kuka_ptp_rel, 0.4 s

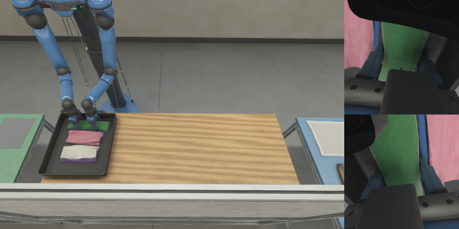R joints -21 13 83 -3 -88 -67, 516 -55 26, 14 0 -99, 99 -4 14, 62. L joints -20 11 84 -3 -88 -73, 515 70 25, 15 0 -99, -99 4 -15, 62. Torso joints 786. Base. Camera 1220 636 1278, -54 1 -84, 0 100 1

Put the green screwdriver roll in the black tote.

R: PTP_REL {A1 -0.31, A2 -0.96, A3 1.57, A4 -0.10, A5 -0.53, A6 0.47}
R: GRIP(67.0)
L: PTP_REL {A1 -0.29, A2 -0.89, A3 1.51, A4 -0.06, A5 -0.59, A6 0.24}
L: GRIP(67.4)
